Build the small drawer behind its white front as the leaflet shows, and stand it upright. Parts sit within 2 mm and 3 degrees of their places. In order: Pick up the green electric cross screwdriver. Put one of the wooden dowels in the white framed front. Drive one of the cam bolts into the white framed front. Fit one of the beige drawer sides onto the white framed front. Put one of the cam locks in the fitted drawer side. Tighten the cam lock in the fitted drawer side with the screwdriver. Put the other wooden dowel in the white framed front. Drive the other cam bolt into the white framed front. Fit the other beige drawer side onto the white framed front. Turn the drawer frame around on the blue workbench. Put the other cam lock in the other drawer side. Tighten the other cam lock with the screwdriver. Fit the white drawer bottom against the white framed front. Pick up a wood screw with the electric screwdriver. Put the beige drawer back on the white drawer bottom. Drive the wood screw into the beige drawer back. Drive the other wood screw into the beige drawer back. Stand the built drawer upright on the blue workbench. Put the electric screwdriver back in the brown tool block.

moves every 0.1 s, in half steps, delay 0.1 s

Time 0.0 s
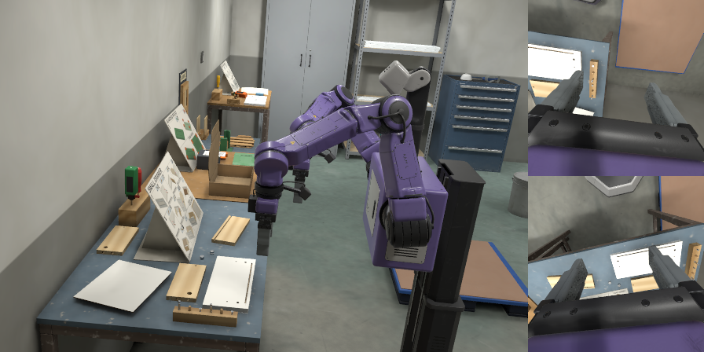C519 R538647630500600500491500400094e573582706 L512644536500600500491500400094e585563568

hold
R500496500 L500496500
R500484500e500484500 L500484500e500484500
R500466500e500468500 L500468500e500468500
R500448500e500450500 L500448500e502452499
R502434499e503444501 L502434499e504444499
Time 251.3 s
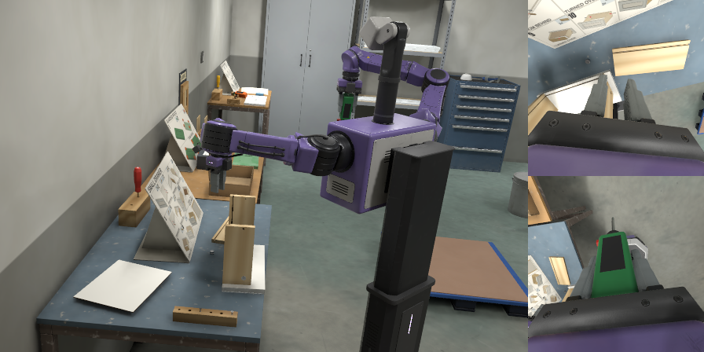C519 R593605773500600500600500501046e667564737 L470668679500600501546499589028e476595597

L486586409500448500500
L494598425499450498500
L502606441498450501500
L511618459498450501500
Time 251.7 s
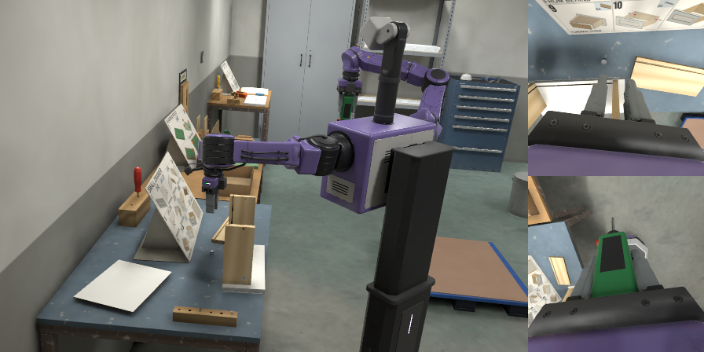C519 R593605773500600500600500501046e667564737 L467682664500600501518499598028e478601585

L516622470498452501500
L514616481500464500500
L510602489
L504568495e498526516
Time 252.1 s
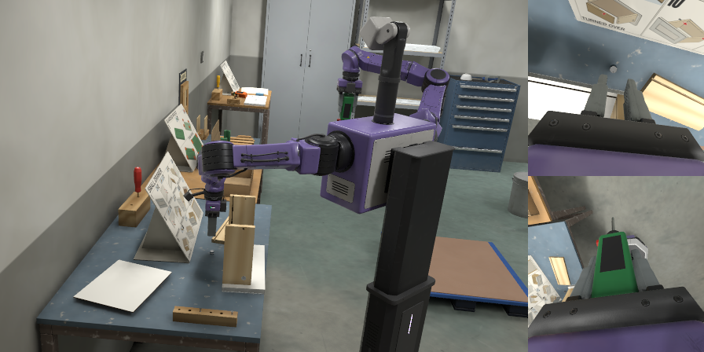C519 R593605773500600500600500501046e667564737 L469701658500600499492501600028e477606585

Le500518507
hold
hold
hold
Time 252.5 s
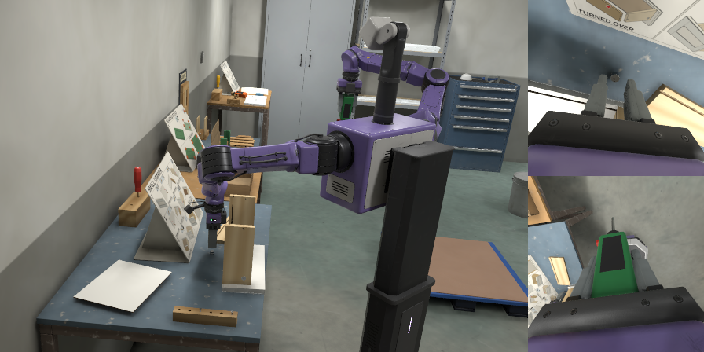C519 R592605773500600500600500501046e667565737 L469710658500600500488500599028e477610587

hold
L502516499500498500500
L502530499
L503536498
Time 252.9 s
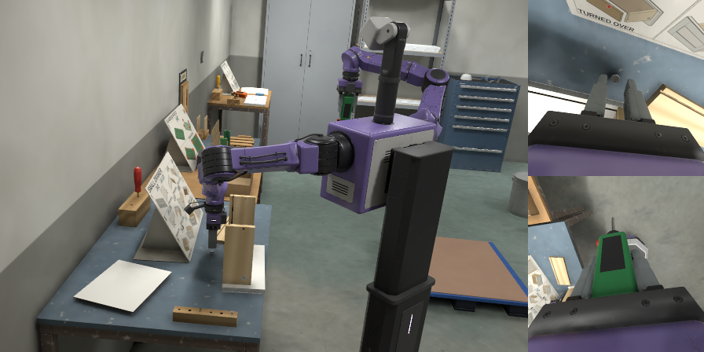C519 R593605773500600500600500501046e667564737 L469710658500600500488500599028e477610587

L502530499
L502524499
L500520500
L500514500
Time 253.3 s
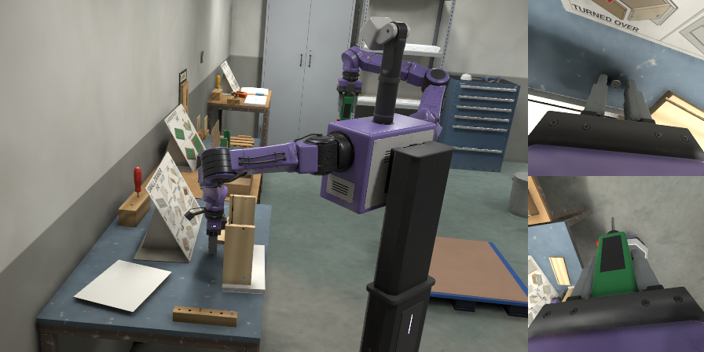C519 R593605773500600500600500501046e667564737 L470716658500600500487500599028e477612589

hold
hold
hold
L501500497500500500472
hold
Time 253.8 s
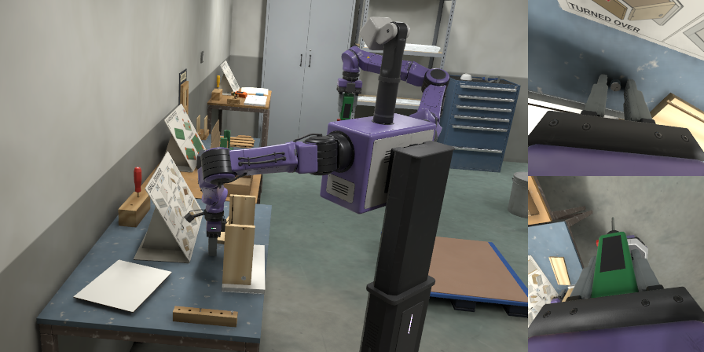C519 R593605773500600500600500501046e667565737 L470717658500600500487500599028e477612590

hold
L500500500
hold
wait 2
L500494493500488500500
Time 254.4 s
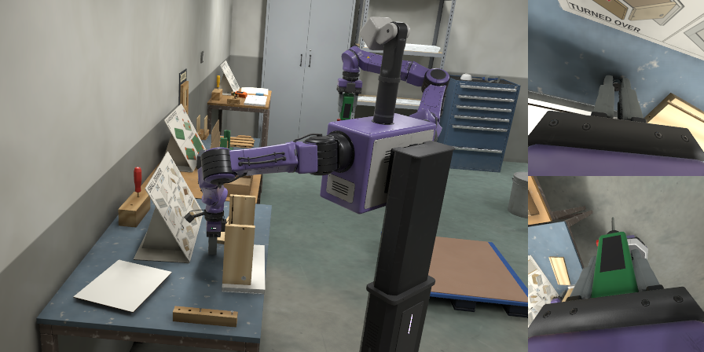C519 R593605773500600500600500501046e667564737 L470717658500600500487500599013e477612590

L498488487503474501500
L498488479503462501500
L499492477500456500500
L499498477500454500500
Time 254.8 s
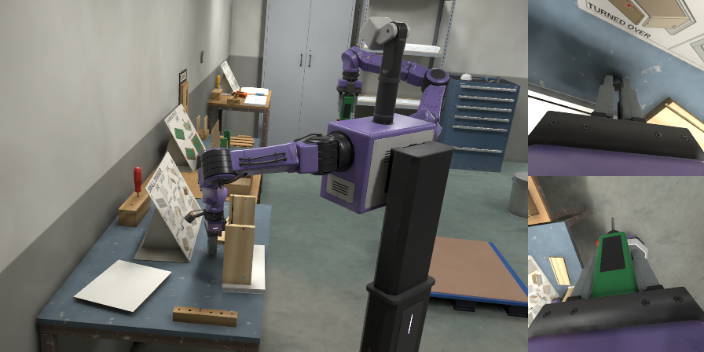C519 R593605773500600500600500501046e667564737 L469716656500600501474499597013e477612588

L499502477500452500500
L499502477500452500500
L497504478500454500500
L499506484500468500500
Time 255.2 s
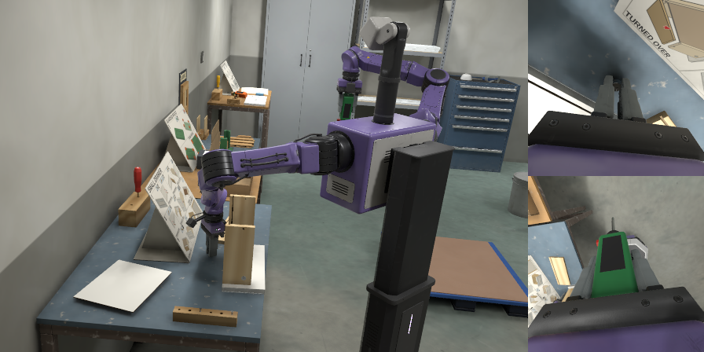C519 R593605773500600500600500501046e667564737 L469716652500600500449499586013e478612584

L499510491500482500500
hold
L499504498500498500516
hold
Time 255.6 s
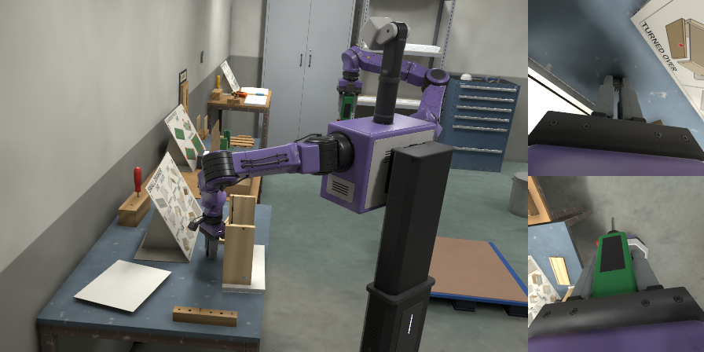C519 R593605773500600500600500501046e667564737 L469717650500600500440500580015e478612583

hold
L502500499
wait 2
L500500500501500497500
L503496501507500488500
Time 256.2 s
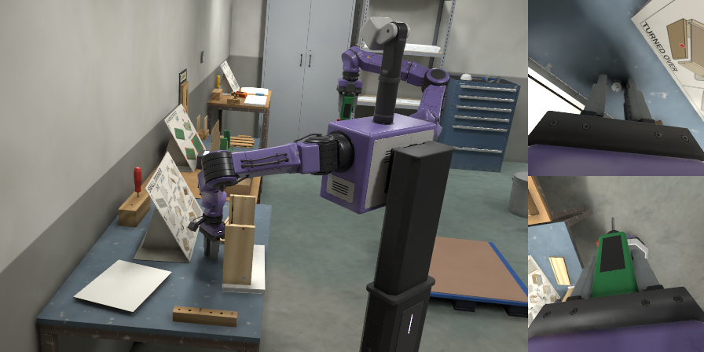C519 R593605773500600500600500501046e667564737 L469717650500600500440499580029e478612583

L503492501516500477500
L503488501524500470500
L504486502526500466500
L502484503527500465500
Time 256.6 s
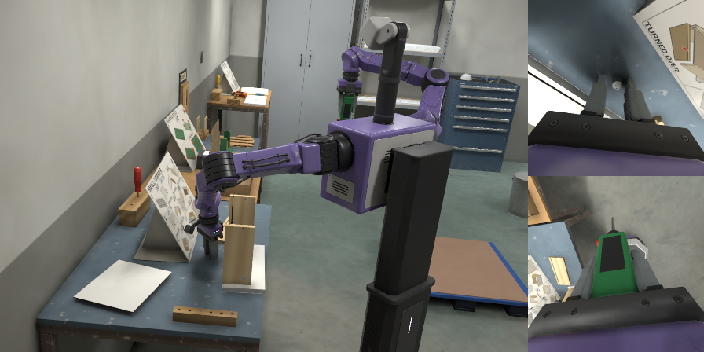C519 R593605773500600500600500501046e667565737 L470716651511599508440500580029e479612580

L505484504527500465500
L502484503527500465500
L504484502526500466500
L504482502527500465500
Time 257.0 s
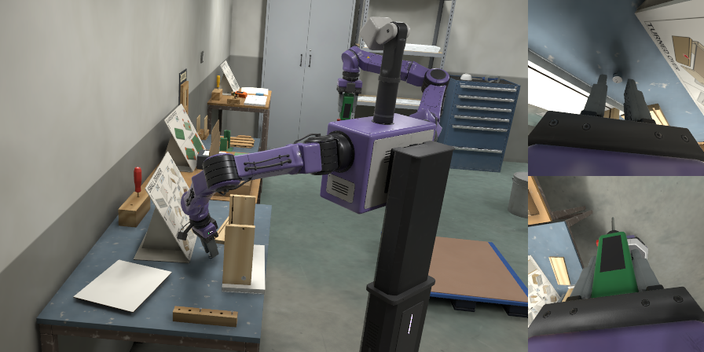C519 R593605773500600500600500501046e667565737 L470714651530593523440500580029e480612577

L504482502526500466500
L501486502520500475500
hold
hold
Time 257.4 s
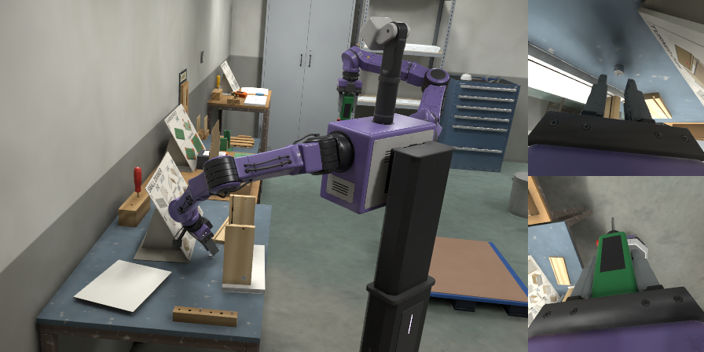C519 R593605773500600500600500501046e667565737 L471711651545583534440500580029e481614576

hold
hold
L502508499
L500518500500502500500
L500522500
